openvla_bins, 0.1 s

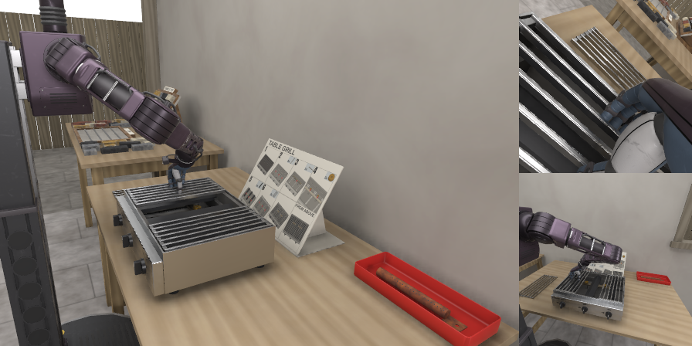R -281 53 1201, -5 95 30, -55 -28 78, 47, tips 13 9 105, 17 69 105, 3 69 105, -10 68 102, -23 65 92. Base. Camera 537, 3 -95 -31

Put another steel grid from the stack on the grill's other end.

128 128 128 128 128 128 137 128 118 130 128 134 128 128 132 128 128 130 128 128 129 128 128 128 128
